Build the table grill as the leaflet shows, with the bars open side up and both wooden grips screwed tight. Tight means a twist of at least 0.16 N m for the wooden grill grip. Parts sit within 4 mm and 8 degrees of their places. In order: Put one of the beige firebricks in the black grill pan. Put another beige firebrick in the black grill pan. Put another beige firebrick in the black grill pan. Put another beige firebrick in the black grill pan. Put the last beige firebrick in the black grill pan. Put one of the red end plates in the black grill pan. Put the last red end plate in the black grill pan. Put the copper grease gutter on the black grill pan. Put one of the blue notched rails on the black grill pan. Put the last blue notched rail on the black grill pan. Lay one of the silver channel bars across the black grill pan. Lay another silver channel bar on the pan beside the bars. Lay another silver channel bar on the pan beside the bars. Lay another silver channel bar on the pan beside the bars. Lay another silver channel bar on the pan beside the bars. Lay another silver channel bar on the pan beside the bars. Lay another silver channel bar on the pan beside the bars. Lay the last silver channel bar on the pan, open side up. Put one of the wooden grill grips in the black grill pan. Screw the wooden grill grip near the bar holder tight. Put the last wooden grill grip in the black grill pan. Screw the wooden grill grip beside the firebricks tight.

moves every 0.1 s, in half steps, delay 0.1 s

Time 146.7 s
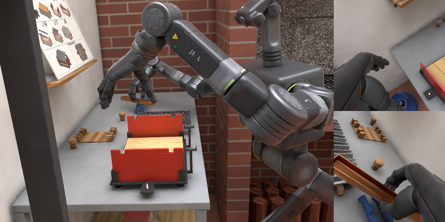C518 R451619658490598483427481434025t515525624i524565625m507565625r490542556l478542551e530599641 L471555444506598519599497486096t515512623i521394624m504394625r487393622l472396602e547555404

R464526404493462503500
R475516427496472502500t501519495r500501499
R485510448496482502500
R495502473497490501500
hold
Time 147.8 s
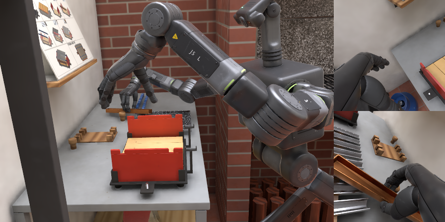C518 R445624642493597478443478421025t515525624i524565625m507565625r490543555l478542551e522601636 L471555444506598519599497486096t515512623i521394624m504394625r487393622l472396602e547555404

R503446499e500450493 L507448500e492472521
R504440500e497440493 L506440499499500502500e490462524
R504436498e494438494 L503440499e488458526
R502440497e494438494 L501442498e492456524
R502446497e496440495 L501448498e495456518
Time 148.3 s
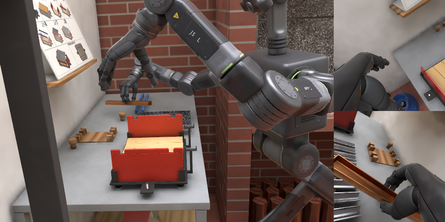C518 R445610642492597478443477421025t515525624i524565625m507565625r490543555l478542551e522587634 L471541445505598518599498486096t515512623i521394624m504394625r487393622l472396602e545545410

R504450498e496442495 L501454498e497458517
R503450499e496442495 L501454498e497458517
R503452499e496442495 L502454497e497460517
R502452497500500500500e496442495 L502454497e494460517
R502456497e496444495 L501460498501500498500e495464516
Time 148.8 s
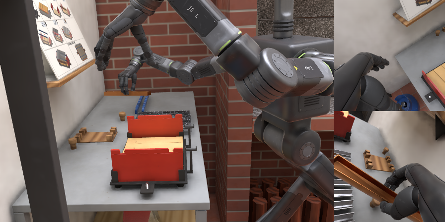C518 R445599642492597478443477421025t515525624i524565625m507565625r490543555l478542551e521573633 L471529445505598518599498486096t515512623i521394624m504394625r487393622l472396602e545535414

R502468497e496454495 L501472498e493476515
R503484499501500498500e496474495 L499486497e493492512
Le492502509
hold
hold
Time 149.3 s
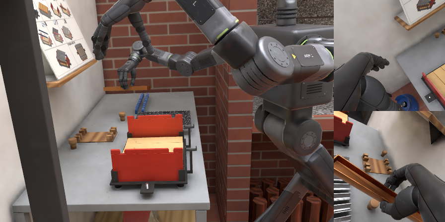C518 R445595642493597478443478421025t515525624i524565625m507565625r490543555l478542551e521567632 L470525444506598519599497486096t515512623i521394624m504394625r487393622l472396602e543533416

L506494499
hold
R506492490502496501500
R512490477502490501500
R523484456503480499500
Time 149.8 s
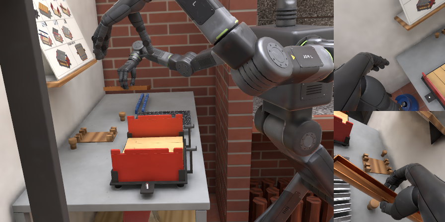C518 R445594641493597478444478420025t515525624i524565625m507565625r490543555l478542551e521569632 L471525445506598519599497486096t515512623i521394624m504394625r487393622l472396602e543533416

R538478432506466499500e517520503
R550474406507454500500e526516514
R560476389508444498500e531504522
R566482376508434498500e526492523
R568488373507430500500e516478524
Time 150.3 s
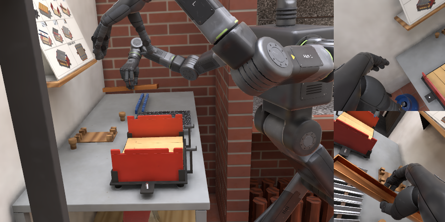C518 R456589621501599484476484404025t515525624i524565625m507565625r490543555l478542551e527571635 L471525445506598519599497486096t515512623i521394624m504394625r487393622l472396602e543533416

R567492372509428501500e505470518
R567494372508428503500e492466509
R568496373507428504500e479468499
R567496375507430504500e470472488
R568496373506432506500e459482474
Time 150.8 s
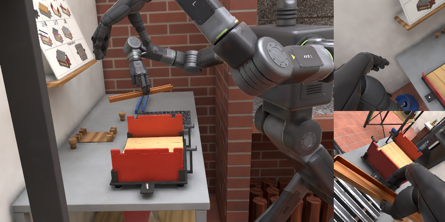C518 R470589593506600494530492405025t515525624i524565625m507565625r490543555l478542551e526566637 L471525444506598519599497486096t515512623i521394624m504394625r487393622l472396602e543533416

R568494373504436505500e454496461
R570496374503440507500e447500450
R571496372503442507500e442494442
R569496371502444508500e438494430
R569494371502444508500e433488415
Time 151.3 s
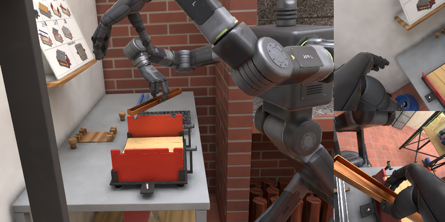C518 R488589559501600502579500438025t515525624i524565625m507566625r490543555l478542551e511563624 L471525445506598519599497486096t515512623i521394624m504394625r487393622l472396602e543533416

R568496373502444508500e432480405
R569496376500444507500e436482391
R569504380500448507500e444482387
R562516390498454506500e456490390
R552530410498464506500
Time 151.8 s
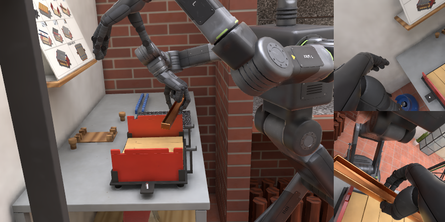C518 R505590528493600503598507481025t515525624i524565625m507566625r490543555l478542551e497559598 L471525444506598519599497486096t515512623i521394624m504394625r487393622l472396602e543533416

R540542433498476503500
R524544458496488502500
R513536480497496501500
R506522494
hold
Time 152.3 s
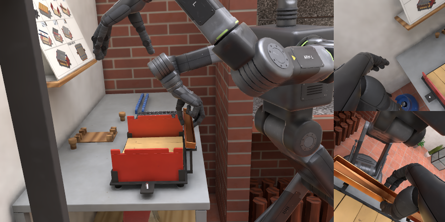C518 R511599516491600501599509496025t515525624i524565625m507566625r490543555l478542551e495563587 L471525444506598519599497486096t515512623i521394624m504394625r487393622l472396602e543533416

hold
hold
Rt503520494i499491498m499492497
hold
R501498503
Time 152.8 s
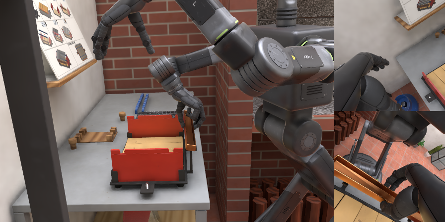C518 R512600515491600500599509495025t515526624i524565626m506566625r490543555l478542551e496564587 L471525444506598519599497486096t515512623i521394624m504394625r487393622l472396602e543533416

R501498506
hold
hold
hold
R502500501
R503506502497500501500
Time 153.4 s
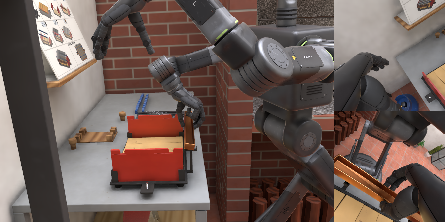C518 R512601516491600500599509495025t515526624i524566626m506566625r490543555l478542551e496564588 L471525444506598519599497486096t515512623i521394624m504394625r487393622l472396602e543533416

R505512503
R505516503497500501500
R506514502498498499500
R506512502498498496500t501519494
R504506500498500492500
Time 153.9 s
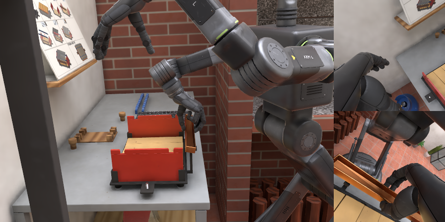C518 R512604516491600498600509496025t515526624i524566626m506566625r490543555l478542551e496566589 L471525444506598519599497486096t515512623i521394624m504394625r487393622l472396602e543533416

R502504501498502485500
R499504502498500477500
R496506502498500473500
R494504501499500478500
R497504501500500488500
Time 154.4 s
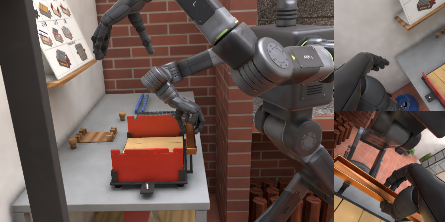C518 R512606516510599497599490495025t515526624i524565626m506566625r490543555l478542551e498570589 L471525444506598519599497486096t515512623i521394624m504394625r487393622l472396602e543533416

R500500500500500496500
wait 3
R501498503t500510498i499495499m500496499
Rt501500500i500499500m500499500
Rt500499500i500501500m500501500
Rt500499500i500502500m500502500
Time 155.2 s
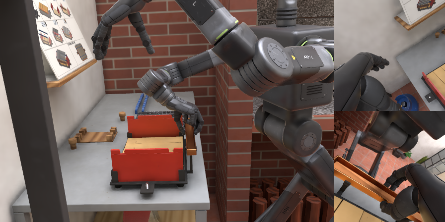C518 R512607516512599497599488495026t515525624i524566626m506566626r490543555l478542551e498571588 L471525444506598519599497486096t515512623i521394624m504394625r487393622l472396602e543533416

Rt500499500i500502500m500502500
Rt500498500i500503500m500503500
Rt500493500i500508500m500507500r500499504l500499503
Rt500494500
Rt500497500r500498507l501498506
Rr500499504l500499503
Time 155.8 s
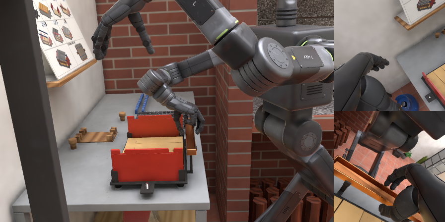C518 R512606516512599497599488495041t515518624i524574626m506574626r490542559l478541553e498571588 L471525444506598519599497486096t515512623i521394624m504394625r487393622l472396602e543533416

hold
Ri499500499r500500502l500500502
hold
Rr500500502
R502496501r500500502l500500502
R502490501
R502484501l501500501
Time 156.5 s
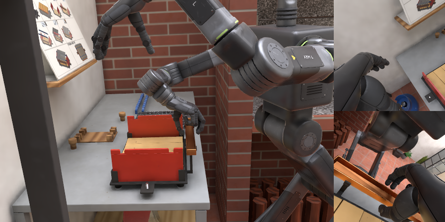C518 R512606516512599497599488495042t515518624i523576625m506575626r490541565l478539558e498571588 L471525444506598519599497486096t515512623i521394624m504394625r487393622l472396602e543533416

R503476499
R503476499
R502478501
R502486501e497488501
R502492501
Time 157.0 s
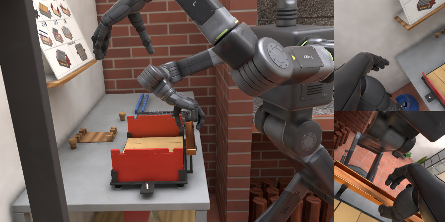C518 R512602516512599497599488495042t515518624i523576625m506575626r490541566l479539559e497568588 L471525444506598519599497486096t515512623i521394624m504394625r487393622l472396602e543533416

hold
hold
hold
R502482501t500502500i500498500m500496499
R501462503t500508500i500492500m500494499
R496434507498504499500t500511500i500490500
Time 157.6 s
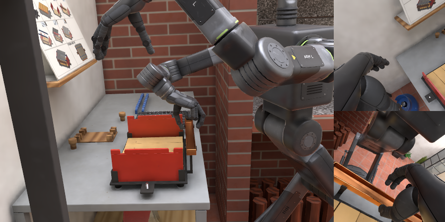C518 R512599516512599497599488495040t515519624i523574625m506573625r490541566l479539559e497566588 L471525444506598519599497486096t515512623i521394624m504394625r487393622l472396602e543533416

R488416516495510497500t500504500i500496500m500495500
R469410535490522494500t500503500i500496500m500496500
R450414553485534490500t500499500i501500500m500499500e510466577
R430426574479548489500t500504499i500498499m500500499
R418436588474558488500t500501500i500499500m500498500
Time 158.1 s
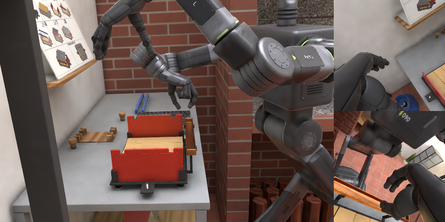C518 R505580523515598487596482479025t515526624i524566625m506567625r490541566l479539559e498559602 L471525444506598519599497486096t515512623i521394624m504394625r487393622l472396602e543533416

R414442592471562489500t500502500m500499500
R412444594469564492500t501508498i499496499m500496499r500500498l500500498
R416444591469562497500t500501500i500499500m500499500r500500501l500499500e565482600
R417446590468562501500t500502500i500499500m500499500r499500500e569476593
R417452587469560504500t500507498i500497499m500497499r500500498l500500499
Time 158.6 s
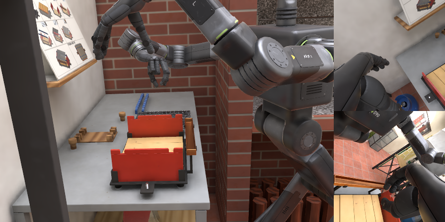C518 R482565545506589456572465440017t515532623i523564625m506564624r490540565l479539559e513555629 L471525445506598519599497486096t515512623i521394624m504394625r487393622l472396602e543533416

R416462584474560507500t500500501i500501500m500500501r500500501l500501500
R413480582481556512500t500496501i500502501r500500501l500500501
R410500578488550516500
R405520575495546516500
R403532571499542516500
